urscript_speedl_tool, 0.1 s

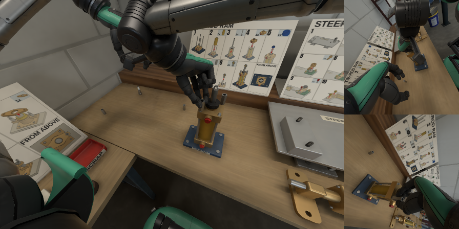R 67 209 256, 38 86 -33, 54 8 84, 6, tips 15 35 124, 25 55 126, 7 58 125, -10 41 57, -21 40 52. L -118 134 361, 1 100 0, -100 1 6, 40, tips 15 -20 125, 23 -74 125, 6 -75 126, -10 -41 66, -22 -39 60. Base. Head 24 36. Camera 1256, -5 71 71, 100 7 0

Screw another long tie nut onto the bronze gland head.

speedl(in_tool([0.001, 0.012, 0.005, 0.06, 0.07, 0.23]), a=5) # right
rq_move(255) # right
set_thumb([-0.011, -0.080, 0.040]) # right
set_index([0.019, 0.050, 0.022]) # right
set_middle([0.008, 0.040, 0.020]) # right
set_ring([0.001, -0.003, 0.011]) # right
set_little([-0.002, -0.002, 0.017]) # right
speedl(in_tool([0.000, 0.000, 0.000, 0.00, 0.00, 0.00]), a=5) # left
rq_move(149) # left
set_thumb([0.000, 0.000, 0.000]) # left
set_index([0.000, 0.000, 0.000]) # left
set_middle([0.000, 0.000, 0.000]) # left
set_ring([0.000, 0.000, 0.000]) # left
set_little([0.000, 0.000, 0.000]) # left
set_base([0.000, 0.000, 0.00])
set_head([0.00, 0.00])
